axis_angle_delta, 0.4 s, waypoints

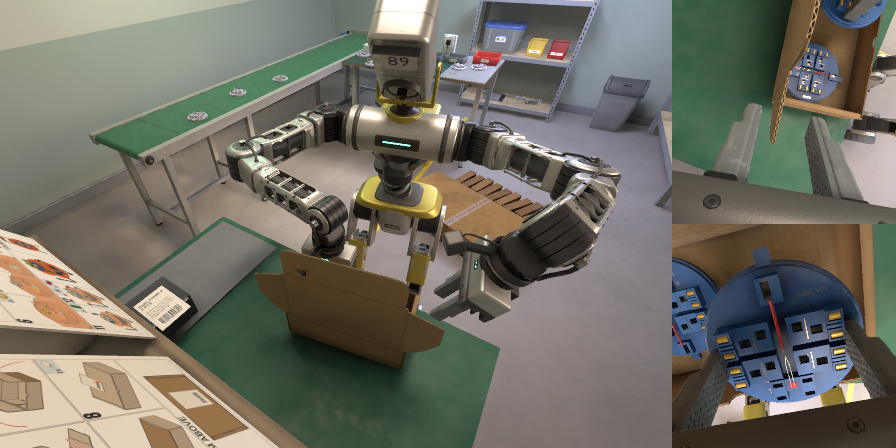R 456 -63 119, 0 -1 -100, -2 -100 1, 84. L 551 173 277, -3 -47 -88, -100 1 2, 35. Base. Camera 906 131 730, -70 -27 -66, -34 94 -3

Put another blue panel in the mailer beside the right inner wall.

right position: 0.7 -0.1 -3.5; rotation: 0.90 -0.09 0.42 0.2; gripper: 7.4
left position: 0.0 0.0 0.0; rotation: -0.30 -0.49 0.82 0.1
base: 0.0 0.0 0.0
